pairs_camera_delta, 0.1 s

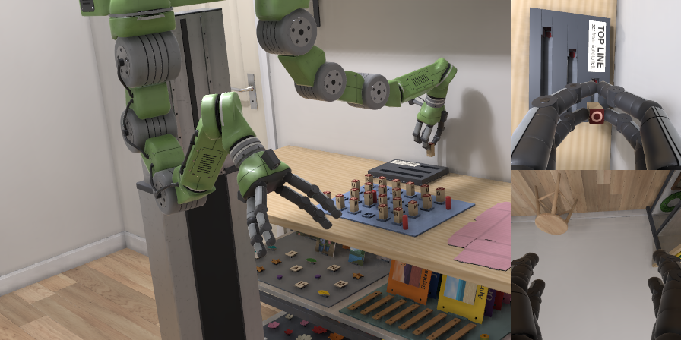R 72 100 1182, 52 79 -34, 77 -25 59, 126, tips 18 -74 147, 18 74 147, -18 74 147, -18 -74 147. L 542 -90 2255, -3 78 63, 70 -43 57, 0, tips 18 7 146, 18 -6 146, -18 -15 146, -18 16 146. Base. Camera 1518, -10 -95 -28

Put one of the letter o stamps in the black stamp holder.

R: position x=-1 y=+0 z=+0 rotation rx=+0.1 ry=+0.1 rz=-0.1 | L: position x=+15 y=+5 z=+9 rotation rx=+0.0 ry=+0.1 rz=-0.4 thumb thumb_x=+0 thumb_y=-2 thumb_z=-1 index index_x=+0 index_y=+4 index_z=-2 middle middle_x=+0 middle_y=+5 middle_z=-2 ring ring_x=+0 ring_y=-5 ring_z=-2
